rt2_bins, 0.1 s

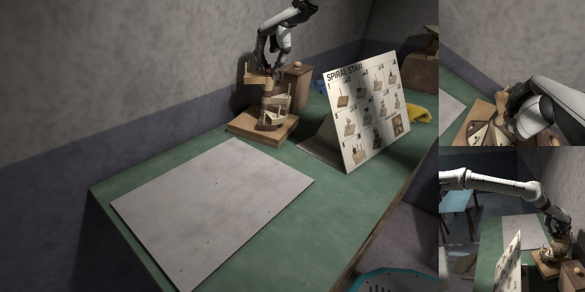R 764 -189 1086, 0 1 -100, 95 -32 0, 18, tips 21 49 175, 34 88 178, 8 88 177, -14 60 80, -31 59 72. Base. Camera 525 635 1349, 38 -73 -56, -89 -46 -1

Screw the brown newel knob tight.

0 128 128 128 127 129 106 249 128 128 128 128 128 128 128 128 128 128 128 128 128 128 128 128 128 128
